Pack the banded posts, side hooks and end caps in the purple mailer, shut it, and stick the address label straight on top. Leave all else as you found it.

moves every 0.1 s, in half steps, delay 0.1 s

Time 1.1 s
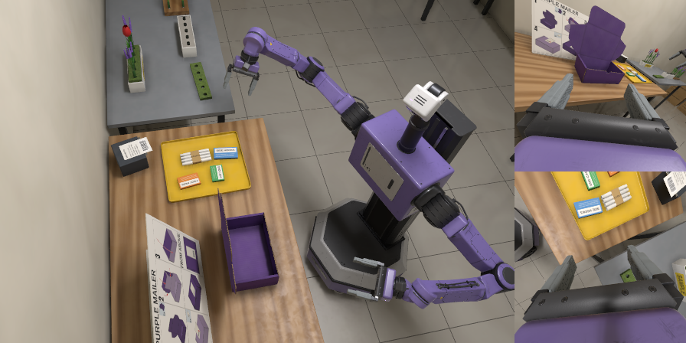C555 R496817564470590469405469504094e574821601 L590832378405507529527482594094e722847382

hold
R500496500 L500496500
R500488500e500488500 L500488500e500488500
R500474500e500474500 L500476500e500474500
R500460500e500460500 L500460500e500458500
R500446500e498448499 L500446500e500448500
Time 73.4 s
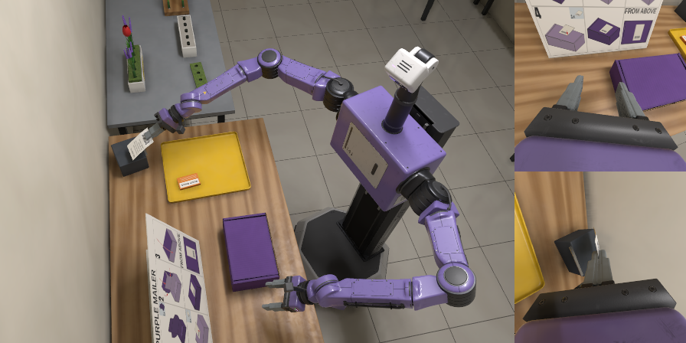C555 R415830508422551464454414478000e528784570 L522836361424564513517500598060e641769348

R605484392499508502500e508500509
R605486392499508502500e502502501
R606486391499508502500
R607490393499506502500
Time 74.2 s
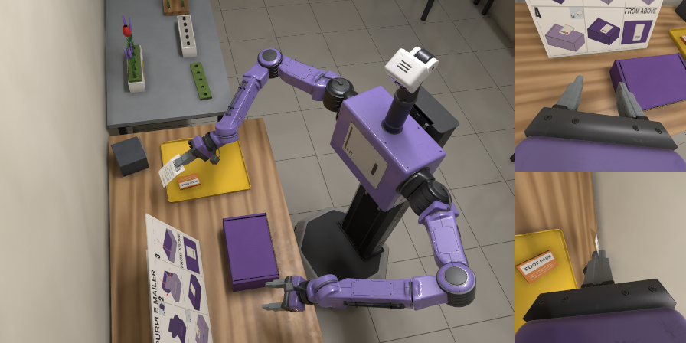C555 R448826474419550469453413482000e525784566 L522836361424564513517500598060e641769348

R607494393500508500500
R607496393500508500500
R605502395500508500500
R605506395500508500500
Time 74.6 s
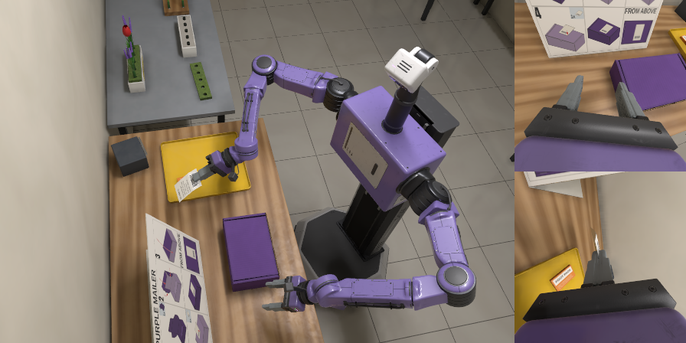C555 R464825458418550473452413484000e519783553 L522836361424564513517500598060e641769348

R605510395500508500500
R605514395500510500500e474494363
R605516395500510500500e485494357
R607520396500510500500e497498351
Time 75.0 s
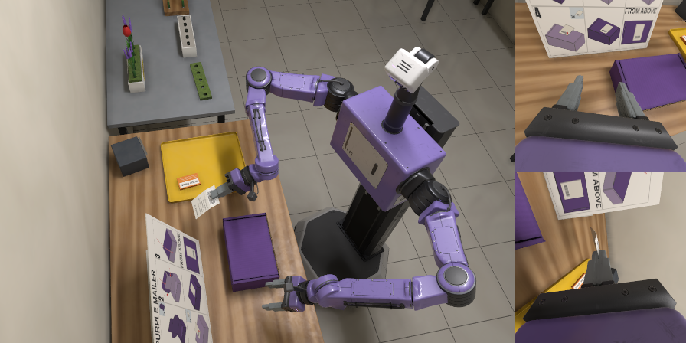C555 R481826441417550477452413487000e514782532 L522836361424564513517500598060e641769348

R607520396500510500500e508498347
R607520396500510500500
R606518398500510500500
R601518404500508500500
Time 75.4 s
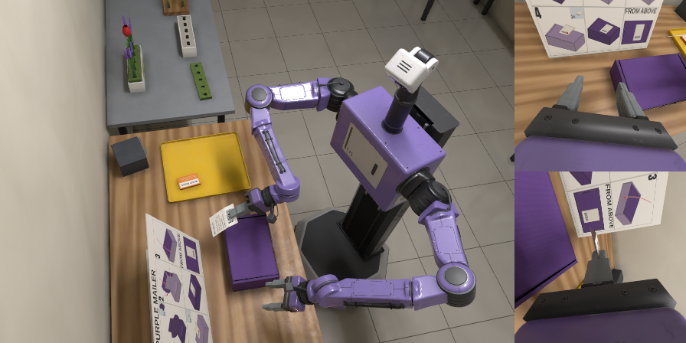C555 R497830425415550482451413489000e517781508 L522836361424564513517500598060e641769348

R582514420500506500500
R562510442
R535506466
R517504485498502499500
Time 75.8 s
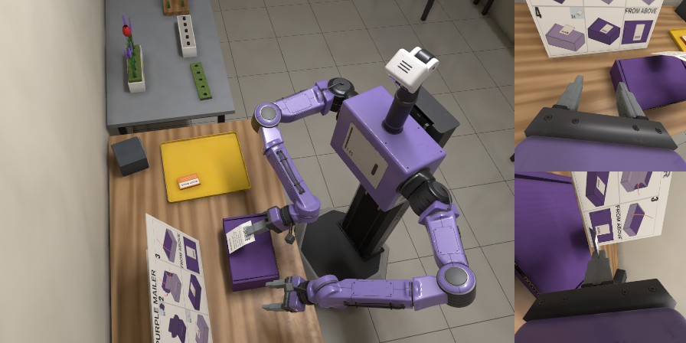C555 R510832412415550485451413491000e523781493 L522836361424564513517500598060e641769348

hold
hold
hold
R503508497 L491504518500510500460
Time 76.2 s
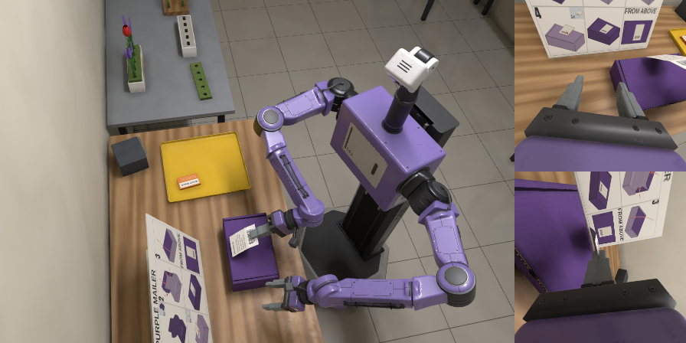C555 R511832411415550485450414492000e523781492 L522836361424564513517500598060e641769348

R504516495500502500500 L480508538500520500460
R508524496 L465512562500534500460
R514526498 L458514577500542500480
R519528502500502500500 L452516588500548500500
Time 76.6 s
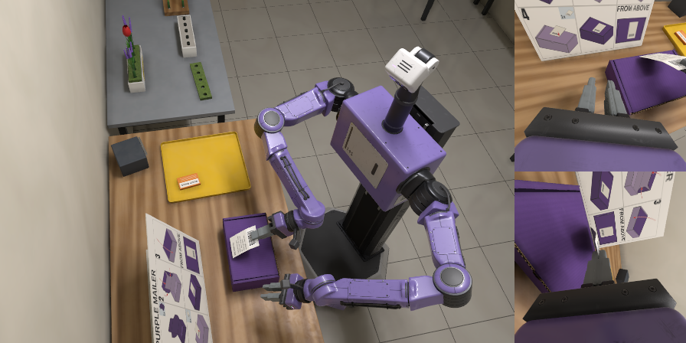C555 R512835411415550486450414492000e524783491 L519837367427564522528500596000e636773348

R523528503 L452516592500550500500
R525530504 L453516593502550501500
R523532503 L453516593502550501500
R520534504e508526491 L453518593502550501500
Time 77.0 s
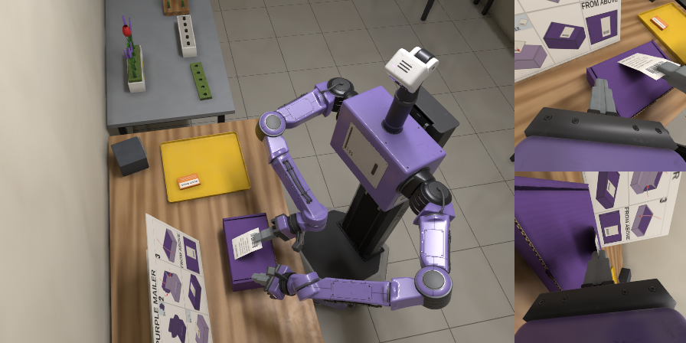C555 R515839411415550487450414493000e525785489 L511840381435565540553500585000e625780350

R519534502e508522491 L453518593502550501500
R516536503e509522489 L456522599500544500500
R513536503e509520489 L460526601499536502500
R510532503e507524495 L466534599499524502500
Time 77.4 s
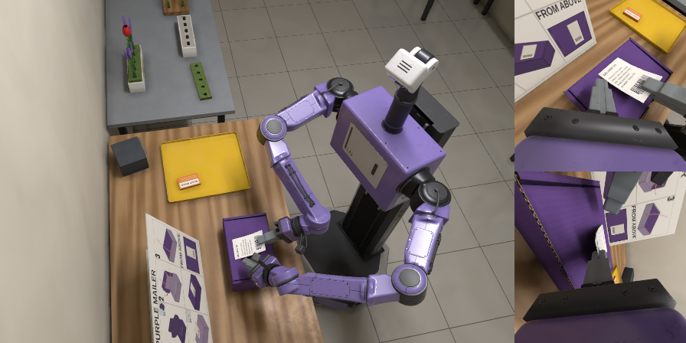C555 R518845411415550487450414493000e527788487 L504843396448565556573499569000e611785355

R509528502500500500513e505522497 L474540590
Re505512494 L483540566
R504510501 L492538542
hold
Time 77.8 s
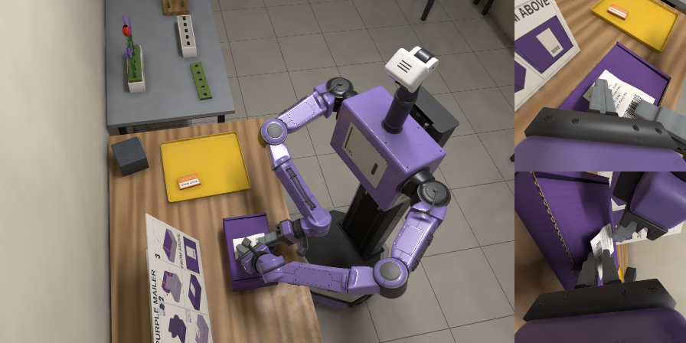C555 R519849412414550487450413493013e527791487 L500849409452565560578500563000e604789360

hold
L500514503
hold
hold
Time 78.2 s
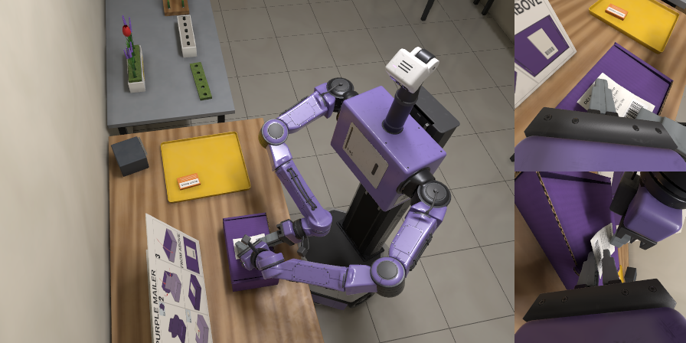C555 R520849412414550487451413493013e527791487 L500850411452564560578501563000e604790360

L501514498500500497500
hold
hold
L500514497
hold
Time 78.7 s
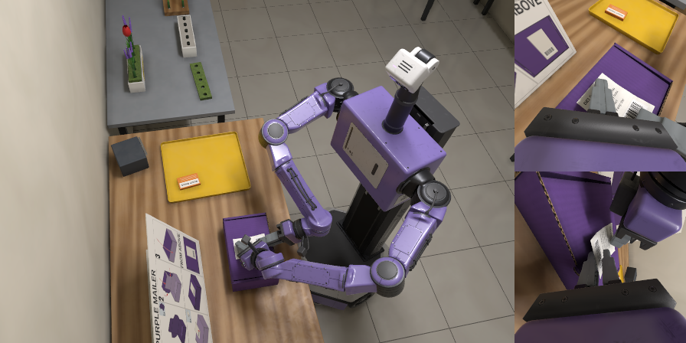C555 R520849412414550487450413493013e527791487 L500850411452564560578500563000e604790360

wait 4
R496502499
R494502498
hold
R497502497
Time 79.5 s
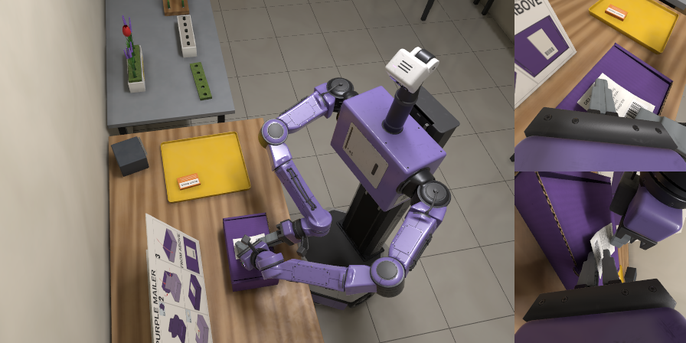C555 R519849412414550487451413493013e527791487 L500850411452564560578500563000e604790360

hold
hold
R512498502
R525494504
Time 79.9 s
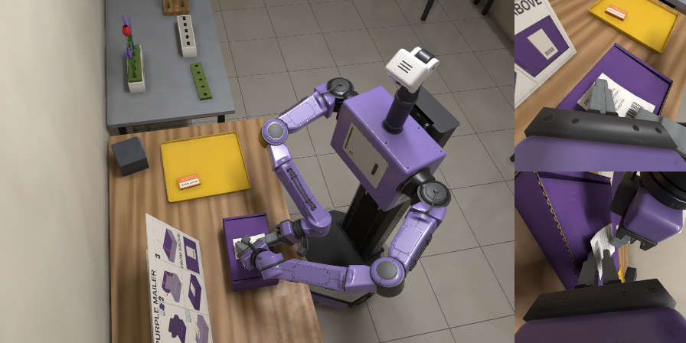C555 R520849412414550487450413493013e527791487 L500850411452564560578500563000e604790360

R534484515
R536472529 L501512498
R526454557 L510502500
R509440584500500500540 L522492502
